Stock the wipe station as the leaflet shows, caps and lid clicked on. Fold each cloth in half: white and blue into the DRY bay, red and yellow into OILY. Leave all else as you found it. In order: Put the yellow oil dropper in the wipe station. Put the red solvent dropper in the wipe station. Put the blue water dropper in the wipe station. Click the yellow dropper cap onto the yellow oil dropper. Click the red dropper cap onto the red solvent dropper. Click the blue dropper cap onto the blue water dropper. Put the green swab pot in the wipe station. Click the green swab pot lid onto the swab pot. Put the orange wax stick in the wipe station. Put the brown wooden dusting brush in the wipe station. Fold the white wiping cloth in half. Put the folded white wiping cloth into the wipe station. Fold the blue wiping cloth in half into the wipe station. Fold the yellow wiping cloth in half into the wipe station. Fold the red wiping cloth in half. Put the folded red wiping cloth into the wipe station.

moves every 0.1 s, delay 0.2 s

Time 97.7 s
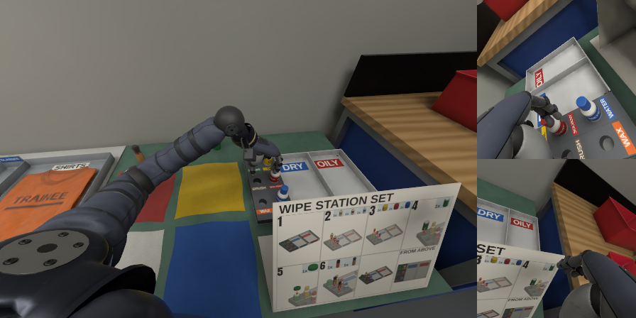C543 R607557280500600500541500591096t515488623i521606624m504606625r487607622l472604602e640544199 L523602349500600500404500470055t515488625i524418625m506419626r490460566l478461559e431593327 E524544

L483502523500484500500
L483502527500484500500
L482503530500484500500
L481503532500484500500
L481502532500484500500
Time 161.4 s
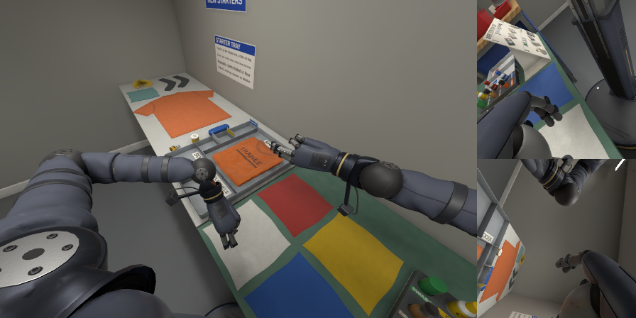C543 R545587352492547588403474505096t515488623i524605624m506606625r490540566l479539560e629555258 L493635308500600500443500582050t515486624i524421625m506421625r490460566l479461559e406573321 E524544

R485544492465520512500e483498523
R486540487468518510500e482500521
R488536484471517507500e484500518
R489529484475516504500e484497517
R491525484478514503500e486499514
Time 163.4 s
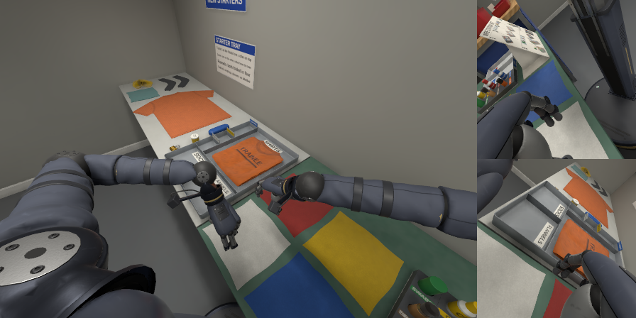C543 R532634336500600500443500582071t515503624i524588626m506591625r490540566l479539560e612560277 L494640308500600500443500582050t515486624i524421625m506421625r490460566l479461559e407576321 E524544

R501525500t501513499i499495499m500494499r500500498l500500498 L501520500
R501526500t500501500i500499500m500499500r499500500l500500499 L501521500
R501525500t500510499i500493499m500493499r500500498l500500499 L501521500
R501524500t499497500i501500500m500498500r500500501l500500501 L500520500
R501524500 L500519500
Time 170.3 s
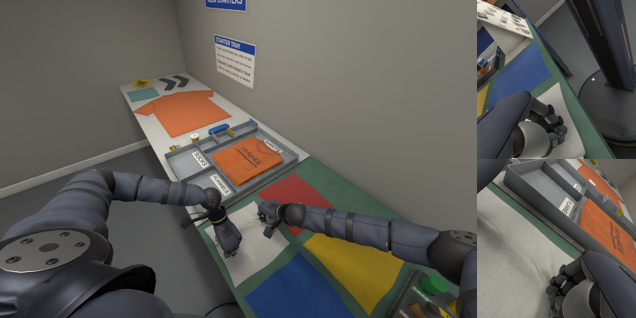C543 R533668337500600501443499582000t516547619i522553625m505536619r490541557l478541551e605582276 L495669308500600500443500582000t516450622i523445625m505454623r490460564l479461558e414587321 E524544

Rt498471505i502526501m502541507r500498505l501498507 Lt499530503i501482501m501470503
Rt498472503i501519500m500526502r500498504 Lt498529503i500478501m501478502
Rt499486500i500511499m499514499r500499503 Lt499521500i500481500m500485500
Rt500494500m499508499r500500502 Lt499516499i499483499m500490500
Rt500499500i500501500m499503500r500500502 Lt500512499i500488499m500492500
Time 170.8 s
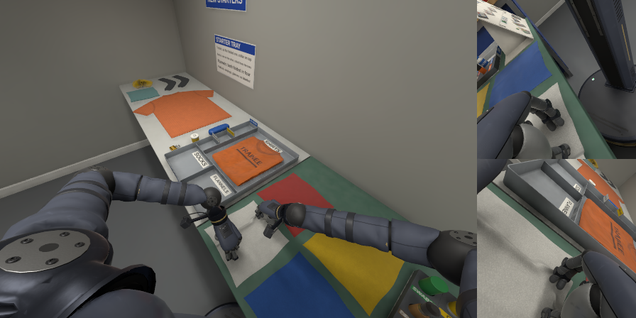C543 R533668337500600501443499582045t515517625i524578626m507576626r490539563l479539559e605582276 L495668308500600500443500582037t515478625i524426625m506425625r491460566l479461560e413587321 E524544

Rt500501500i500499500 Lt500510499
Rm500498500r500501502 Li500504500
Lt500499500i500503501m500499500
R500501500 Lt501490500i500506501m500503500r500500499l500500499
Lt501481499i500508501m500508499r500500497l500500497
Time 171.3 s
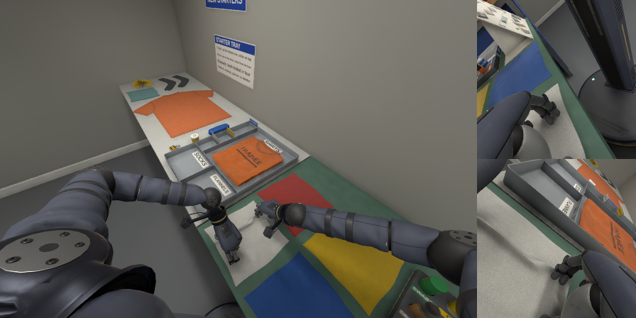C543 R533669337500600501443499582050t515514624i524579625m506580625r490540566l479539559e605582276 L495669308500600500443500582057t515488623i523414624m506418625r491460566l479461560e413587321 E524544

R500501500 Lt502477497i500511500m500510499
Lt501485498r500500497l501500497
Lt499514502i500504500m500496501r500500502l500500502
R500502501 Ll500500502
Ll500500503
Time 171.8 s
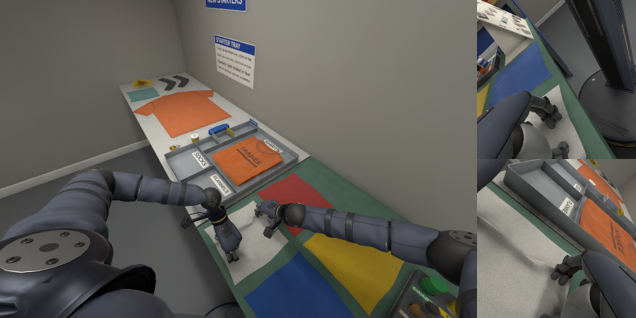C543 R533669337500600501443499582050t515514624i524579625m506579625r490540566l479539559e605582276 L495669308500600500443500582026t517466621i523421625m506428624r491460562l479461556e413587321 E524544

Lr499500502
Lt500504500
Lt500502500i501501500
Lt500501500
hold
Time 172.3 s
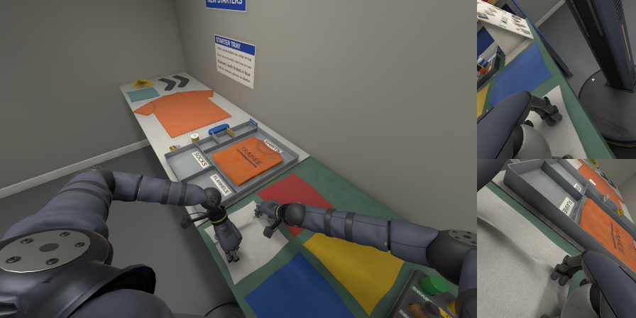C543 R533669337500600501443499582050t515514624i524579625m506579625r490540566l479539559e605582276 L495669308500600500443500582050t515486624i524421626m506421625r490460566l479461560e413587321 E524544

Rt500501501m500501501
Li500501499
R501502499501500501500t500502501 L500501500500500500500
R502502497502499502500 L502501498499499500500
R503502496 L503501496
R504503495501499501500 L504502495t500499500i500499501
R505503495 L504501494500500499500t501497500
R505503494t500496499 L505501493t501495500
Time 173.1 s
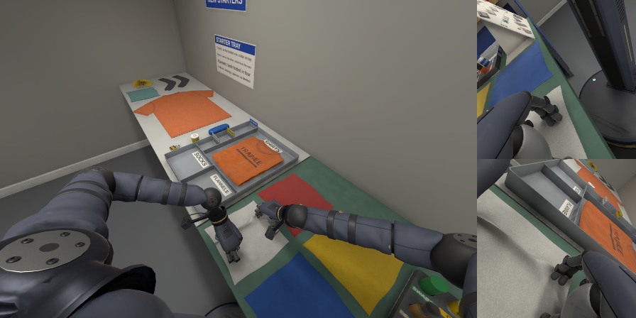C543 R534668336498600502442497581047t515518625i524579625m506580626r490540566l479539559e607583274 L496669308500600499442500581053t514489625i524422625m506421625r490460566l479461560e414588321 E524544

R506503493t500493499 L505501493t501495499
R506503493t500491499 L505501492t500494499
R505503494t500490500 L505501492499500500500i500496500
R505502494t500491501 L505501493t500496500i500495500
R505502494t500491501 L504501494t500498500
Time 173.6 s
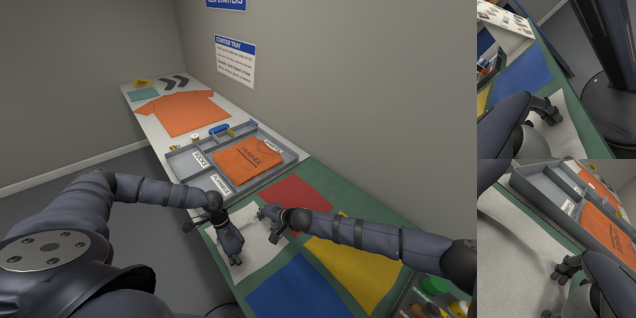C543 R536669333498600503441496581046t515518623i524579625m506580626r490540566l479539559e610583272 L498669305501600499442501581047t515485624i524424625m506421625r490460566l479461560e415589321 E524544

R505503494t500491501 L504501495t500499500i500495500
L503502495t500498500
R503503497t500492501 Lt500498501
hold
Lm500499501
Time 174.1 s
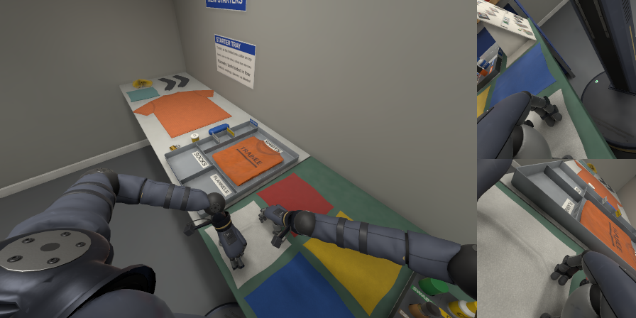C543 R537669331498600503441496581049t515515624i524579625m506580626r490540566l479539559e612583270 L499669303501600499441501581051t515487624i523420625m506421625r490460566l479461560e416589321 E524544

Li500500501m500499500
L501502499t501495500i500502500
R502501499t500492500 L501499499i500503500
R501497499 L500495500
R499492501500501500500t500494500 L498491503499501499500
R496489504500502500500t500501500 L495490507500502500500t500502499
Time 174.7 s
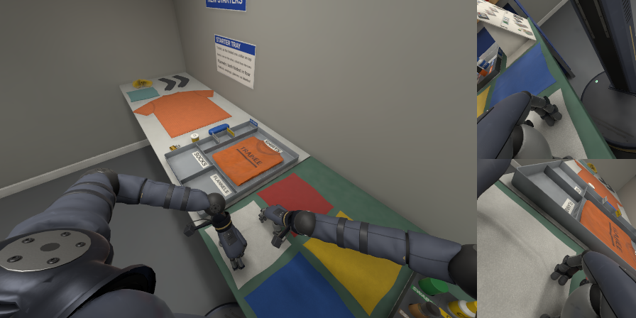C543 R538668331498600503441497581054t515511625i524579625m506580626r490540566l479539559e612583270 L499668303500600499441501581049t515484625i524420625m506420625r490460566l479461560e415589321 E524544

R494491505500502499500t500505500 L493492509500502500500
R494493506499502499500t500506500 L493494510500502500500
R495495506499502500500t500505500 L494495508499502500500t500502500
R497496505 L496497506
R498498502500501500500 L498498504
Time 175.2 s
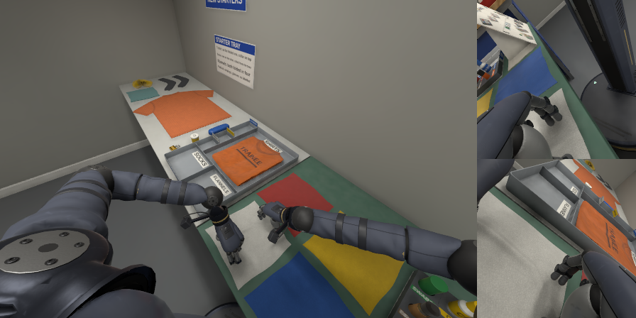C543 R535664333499600502444498583052t515512625i524579625m506580626r490540566l479539559e610581272 L496664307501600499444501583050t515485624i524421625m506420625r490460566l479461560e413586321 E524544

hold
hold
hold
Li500499500
Lt500504501i500495501m500498501r500500502
Lt500512501i499485501m499490501r500500518l501502508
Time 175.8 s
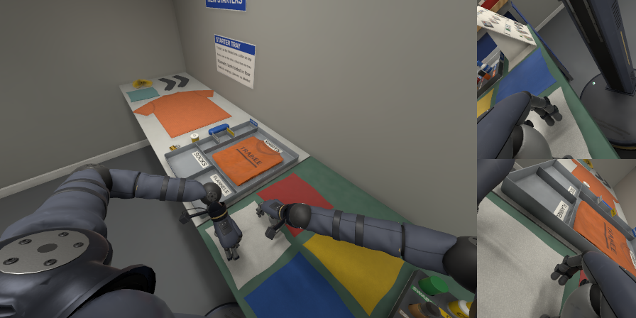C543 R534663334499600502445498584050t515514625i524579625m506580626r490540566l479539559e609581273 L495663308501600498445502583051t515486624i524421625m506420625r490460566l479461560e413585321 E524544

Lt500519500i498481500m498481501r498486543l500497531
Lt500520499i497482499m498478500r496455553l496469547
Lt500516498m498483499r498440538l492439536
Li499493498r500451514l491440514
Ll497463496
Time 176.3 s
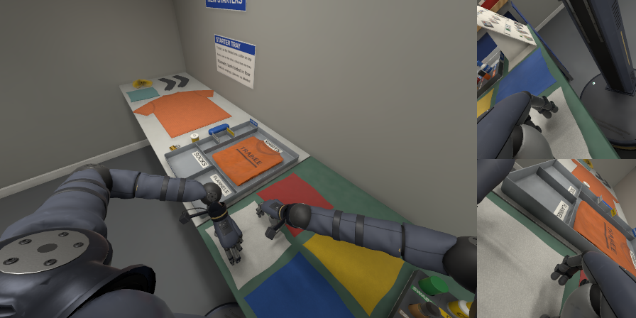C543 R534663334499600502445498584050t515514625i524579625m506580626r490540566l479539559e609581273 L495663308501600498445502583096t515509624i521398625m504397626r486423622l475435607e413585321 E524544

Lr500487498l500486494
Ll501495497
hold
hold
hold
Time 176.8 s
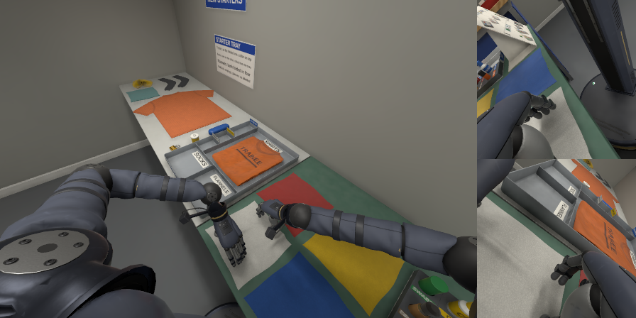C543 R534663334499600502445498584050t515514625i524579625m506580626r490540566l479539559e609581273 L495663308501600498445502583096t515512623i521394624m504394625r487394622l472398604e413585321 E524544

hold
Rt500496500i500505501m500502500r500499502
Rt500487501i499511502m500510501r499499518l501497507
Rt500479500i498521500m499519500r498513543l500504531
Rt500480499i497520498m498522500r495551553l496531548
Rt500485497i498512498m498517498r498562537l493559538
Ri499507498l494558515
Rm499504499r502522500l496538496
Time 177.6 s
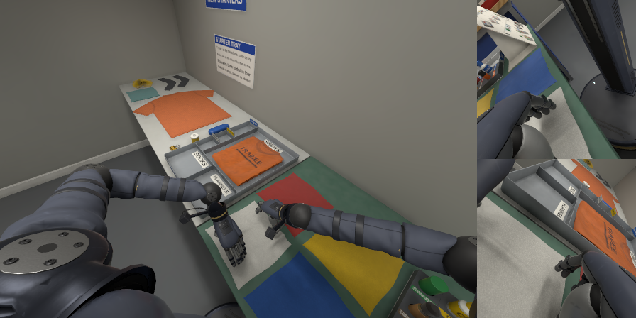C543 R534663334499600501445498584096t515491624i521602625m505603626r486580623l477564608e609581273 L495663308501600498445502583096t515512623i521394624m504394625r487394622l472398604e413585321 E524544

Rr501511499l499516494
Rr500507499l499507496
hold
hold
hold
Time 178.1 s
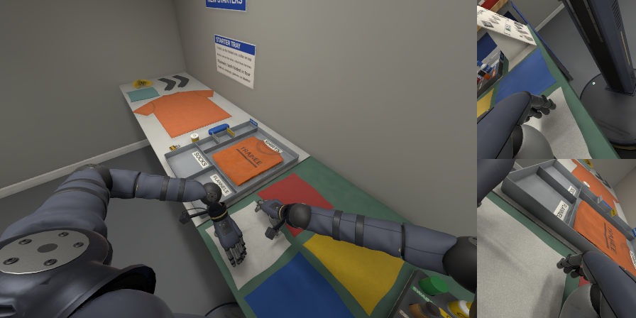C543 R534663334499600502445498584096t515488623i521606624m504606625r488606622l472602604e609581273 L495663308501600498445502583096t515512623i521394624m504394625r487394622l472398604e413585321 E524544

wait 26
R501503499 L500504499
R501507499 L500507499
R502509498 L500508500
R501509498 L500508500
R501507499 L500506500
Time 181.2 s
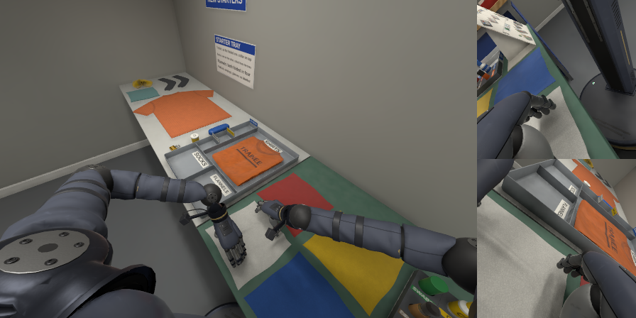C543 R535665334499600501445498584096t515488623i521606624m504606625r488607622l472602604e609583272 L495665308501600498445502583096t515512623i521394624m504394625r487394622l472398604e413587321 E524544

R501505499 L500504500
hold
L500501500
hold
hold
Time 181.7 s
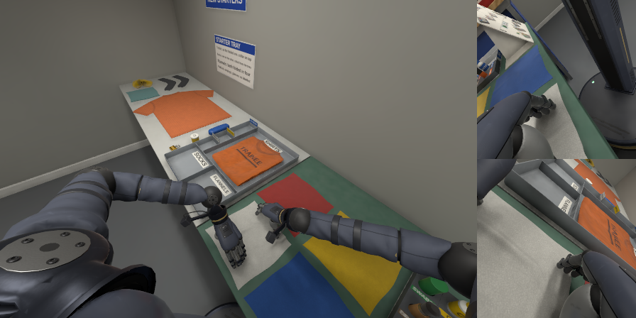C543 R535668333499600502445498584096t515488623i521606624m504606625r488607622l472602603e609585271 L495668308501600498445502583096t515512623i521394624m504394625r487394622l472398604e414588321 E524544

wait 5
R500501500 L500501500
R500502500 L500503499
R499502500 L500503499
R499502500 L500503500
R500502500
R500503500 L500501500
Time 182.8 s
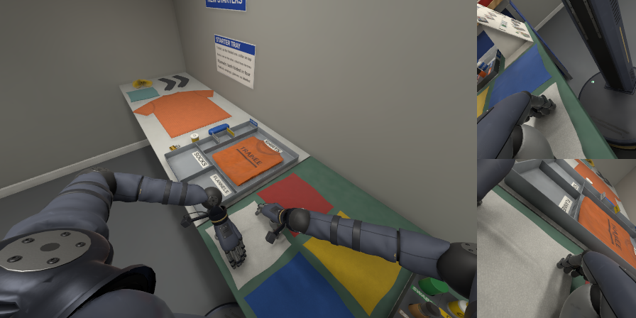C543 R535669333499600502445498584096t515488623i521606624m504606625r488607622l472603603e609585272 L495669308501600498445502583096t515512623i521394624m504394625r487394622l472398604e414588321 E524544

hold
Lm500499500
hold
Rt500501500 Lm501499500
Rm501500500
Rm501500501
Rt501502501
R500502499 Lm500498500
Rt501502500
Rt501502500
